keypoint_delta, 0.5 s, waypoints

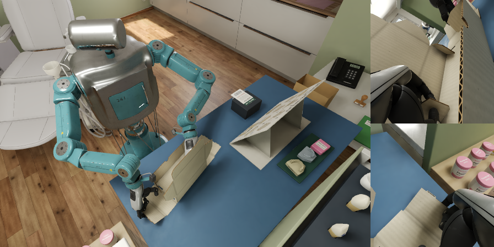R -183 866 292, 48 86 16, -44 39 -81, 41, tips 15 10 114, 14 90 115, 6 43 74. L 0 874 456, 30 90 -31, 8 31 95, 0, tips 13 -32 109, 20 -47 107, 7 -46 61. Base. Camera 898, -5 77 63, 100 6 0

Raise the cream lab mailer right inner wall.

R537447542495503495504496511t500500500i502486500m500501501 L500514500497502500497502500t505489490i503514489m500501502 B500500500
